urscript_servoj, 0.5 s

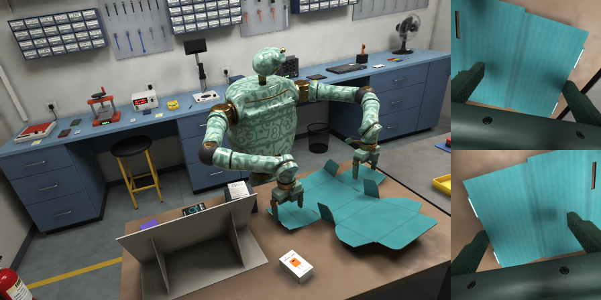R joints 91 41 -93 91 116 -98 78, 529 -218 36, 0 2 -100, -3 100 2, 110. L joints 94 41 -97 93 116 -96 82, 521 216 35, 0 -1 -100, -2 100 -1, 110. Torso joints 315. Base. Camera 1214 -732 785, -82 34 -47, 45 88 -14
servoj([1.5936, 0.7116, -1.6241, 1.5799, 2.0165, -1.7093, 1.3700]) # right
rq_move(0) # right
servoj([1.6370, 0.7176, -1.6900, 1.6196, 2.0202, -1.6725, 1.4384]) # left
rq_move(0) # left
set_torso([0.315])
set_base([0.000, 0.000, 0.0000])

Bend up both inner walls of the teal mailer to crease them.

servoj([1.5417, 0.7454, -1.5971, 1.5702, 1.9887, -1.6436, 1.3036]) # right
servoj([1.5847, 0.7493, -1.6674, 1.6091, 1.9897, -1.6113, 1.3694]) # left
